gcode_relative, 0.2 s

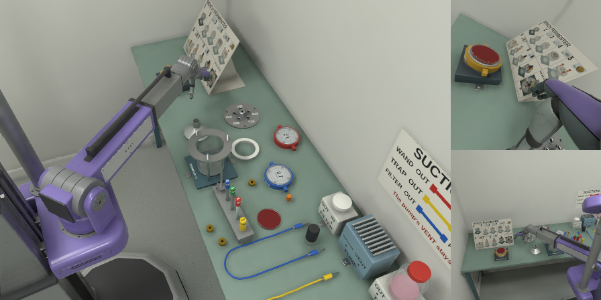R 636 485 921, 0 1 -100, 72 69 1, 93, tips 15 -17 118, 21 111 115, 4 112 119, -12 112 115, -28 108 94. Base. Camera 147 -759 2017, 30 59 -75, 89 -45 0

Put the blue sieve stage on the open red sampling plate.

G91 G1 X10.5 Y-47.6 Z-1.9 A-0.2 B0.2 C-0.4 S93.1
